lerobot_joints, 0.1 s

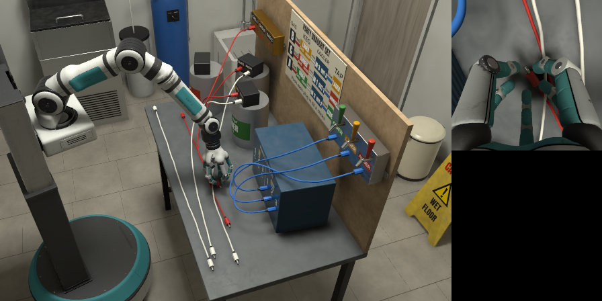R joints 31 56 89 -32 30 -93, 556 -371 54, -1 -30 -95, 0 95 -30, 42, tips 0 -29 146, 27 -9 147, 17 23 147, -17 23 147, -27 -9 147. Torso joints 753. Base. Camera -143 -1522 1452, 39 62 -68, 85 -53 0
{"j1.pos": 30.8, "j2.pos": 56.1, "j3.pos": 89.0, "j4.pos": -31.7, "j5.pos": 29.8, "j6.pos": -93.5, "grip.pos": 26, "thumb_x.pos": 0.0, "thumb_y.pos": -29.1, "thumb_z.pos": 146.4, "index_x.pos": 27.1, "index_y.pos": -8.8, "index_z.pos": 146.9, "middle_x.pos": 16.9, "middle_y.pos": 23.2, "middle_z.pos": 146.7, "ring_x.pos": -17.2, "ring_y.pos": 23.3, "ring_z.pos": 146.6, "little_x.pos": -27.4, "little_y.pos": -8.8, "little_z.pos": 146.6, "t1.pos": 752.8, "forward.pos": 0.0, "left.pos": 0.0, "turn_left.pos": 0.0}

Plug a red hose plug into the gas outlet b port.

{"j1.pos": 28.6, "j2.pos": 56.8, "j3.pos": 90.8, "j4.pos": -48.9, "j5.pos": 29.4, "j6.pos": -75.2, "grip.pos": 26, "thumb_x.pos": 0.0, "thumb_y.pos": -29.4, "thumb_z.pos": 146.4, "index_x.pos": 27.0, "index_y.pos": -9.1, "index_z.pos": 146.9, "middle_x.pos": 17.6, "middle_y.pos": 23.5, "middle_z.pos": 146.8, "ring_x.pos": -16.9, "ring_y.pos": 24.1, "ring_z.pos": 146.7, "little_x.pos": -27.5, "little_y.pos": -9.4, "little_z.pos": 146.7, "t1.pos": 752.8, "forward.pos": -0.1, "left.pos": 0.0, "turn_left.pos": 0.0}
